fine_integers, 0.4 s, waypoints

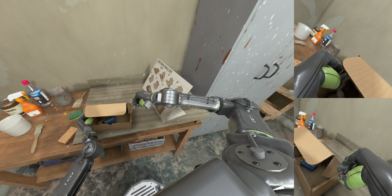R 475 -131 244, 24 40 -88, 92 21 35, 2, tips 13 39 123, 23 55 126, 4 56 125, -13 55 121, -28 58 109. L 566 117 202, 88 -47 -12, -48 -86 -17, 0, tips 23 -43 123, 17 -55 126, 5 -52 125, -12 -46 119, -27 -49 109. Base. Head -24 43. Camera 97 -36 660, 67 -30 -68, -41 -91 0
47455,-13149,24382,-18031,-24035,-7428,162,1320,3903,12267,2313,5545,12622,381,5585,12536,-1279,5530,12140,-2750,5758,10943,56641,11682,20180,20846,-7099,19297,0,2252,-4314,12294,1738,-5508,12614,498,-5201,12535,-1174,-4565,11863,-2670,-4903,10897,0,0,0,-4185,7493

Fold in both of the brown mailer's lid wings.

46737,-11158,30739,-18160,-23953,-7455,2405,1420,2703,12367,2218,6677,12641,381,6585,12536,-1279,6614,12142,-2748,6857,10943,56740,11693,20028,20790,-6982,19222,0,2309,-7706,10194,1917,-3883,11950,494,-4300,12136,-1068,-4242,11738,-3047,-4892,10879,6,1,-1,-4189,7493
